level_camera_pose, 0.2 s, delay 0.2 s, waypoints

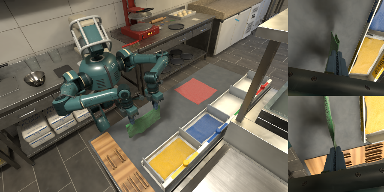R -130 691 583, 6 99 -9, 64 -11 -76, 2. L 8 691 686, 6 100 -7, 63 -9 -77, 2. Base. Camera 876, -6 65 75, 100 9 0
R468673396506599491564489424002 L502673421506600493563491423002 B500500500

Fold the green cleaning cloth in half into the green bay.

R468673396505600492564491424005 L502673421505600494563492423005 B500502500
